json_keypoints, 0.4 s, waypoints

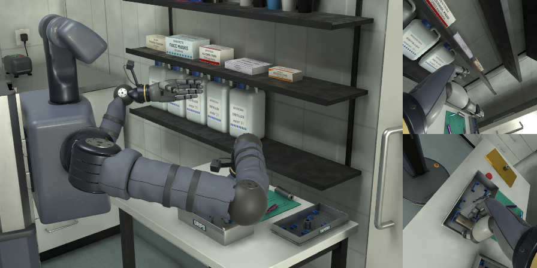R 452 -99 846, 6 -31 -95, -28 91 -31, 22, tips 15 21 124, 15 72 125, 7 45 63, -10 42 56, -22 42 51. L 500 349 1108, 49 -86 9, -87 -50 0, 96, tips 15 12 123, 21 -106 124, 4 -106 125, -13 -107 122, -28 -104 102. Camera -145 -1388 1589, 35 88 -33, 93 -37 -2
{"right": {"points": [443.9, -62.0, 960.2, 457.5, -117.8, 852.8, 445.7, -79.8, 839.7], "thumb": [14.8, 21.5, 124.3], "index": [14.9, 72.1, 125.3], "middle": [6.9, 44.5, 62.9], "ring": [-9.7, 42.2, 56.0], "little": [-22.0, 42.0, 50.6]}, "left": {"points": [440.8, 452.8, 1096.8, 449.6, 320.3, 1107.7, 550.4, 377.8, 1107.8], "thumb": [15.0, 12.0, 123.1], "index": [21.1, -105.6, 124.2], "middle": [4.0, -106.2, 125.3], "ring": [-12.6, -106.9, 121.5], "little": [-28.1, -104.4, 102.2]}}

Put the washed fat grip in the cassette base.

{"right": {"points": [451.1, -40.7, 1022.8, 472.3, -88.8, 913.1, 460.8, -52.2, 902.1], "thumb": [14.8, 22.5, 124.3], "index": [14.9, 71.1, 125.3], "middle": [5.9, 44.3, 69.7], "ring": [-9.7, 41.2, 60.0], "little": [-21.0, 38.8, 54.8]}, "left": {"points": [440.4, 452.9, 1097.1, 449.3, 320.3, 1108.0, 550.0, 377.8, 1108.1]}}
